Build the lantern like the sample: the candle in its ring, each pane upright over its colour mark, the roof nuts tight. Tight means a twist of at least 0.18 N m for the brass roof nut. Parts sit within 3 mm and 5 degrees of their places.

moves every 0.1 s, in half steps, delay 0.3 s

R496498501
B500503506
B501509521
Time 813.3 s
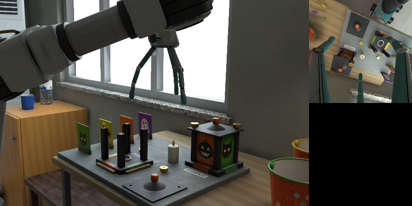C510 R508541491500600500446500584175t500404700i583548700m417548700e510482403

B501517539
B501522552
B501524556
B502522550
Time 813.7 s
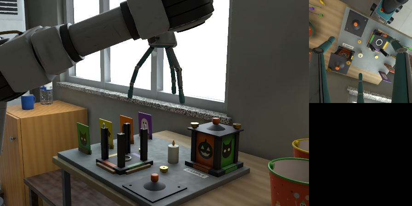C510 R505541496499600501442499582175t500404700i583548700m417548700e511482407

B501515535
B500506516
hold
hold
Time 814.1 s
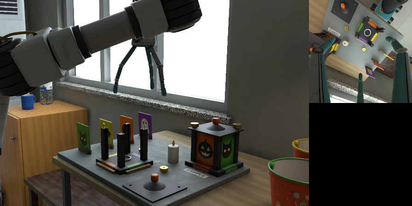C510 R490541525500600499430500572175t500404700i583548700m417548700e510481437

R504500494
hold
hold
hold
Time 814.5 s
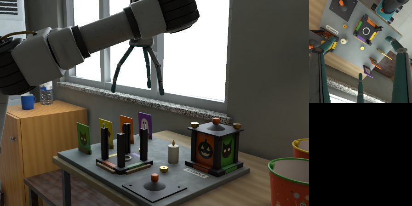C510 R490541525500600500429500571175t500404700i583548700m417548700e510482439

R494486502t500505500i495497500m505497500 B500500500
R498472501t500511500i491495500m509495500
R503446497500496500500t500512500i490494500m510494500
R507426496500488500500t500511500i491495500m509495500
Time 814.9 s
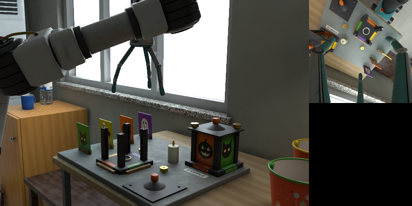C510 R490541526500600500429500571175t500404700i583548700m417548700e510482440

R517430495500476500500t500511500i490495500m510495500
R527452491500464500500t500511500i491495500m509495500
R540498487500450500500t500511500i491494500m509494500
R552540485500438500500t500511500i491494500m509494500
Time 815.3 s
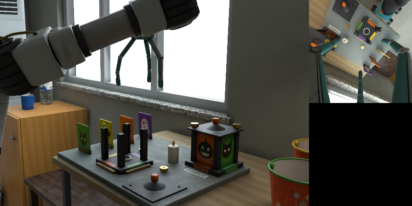C510 R491533525500600500427500569149t500419700i570540700m430540700e509480440

R563586482500426500500t500511500i490494500m510494500
R569618480499418498500t500511500i490495500m510495500
R572640477499412498500t500511500i490495500m510495500e525578459
R572648477501412497500t500511500i490494500m510494500e520574458
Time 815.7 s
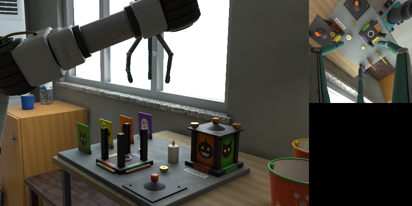C510 R498533523499600500411499546120t500434700i558533700m442533700e510481438

R567644479502416499500t500511500i490494500m510494500
R559634481502426499500t500512500i490494500m510494500
R546614485500440500500t500512500i490494500m510494500
R534592489499456498500t500504500i496498500m504498500
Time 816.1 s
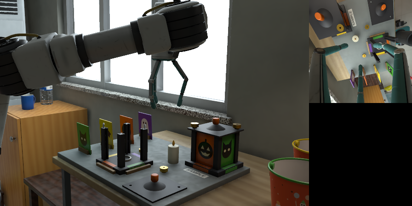C510 R510555520499600500400499501091t500449700i545526700m455526700e514492433

R519568494t500510498i487492498m513492498
R507548496t500503500i498499500m502499500
R500528500502496499500t500505499i495497499m505497499
Rt500499501i501501501m499501501
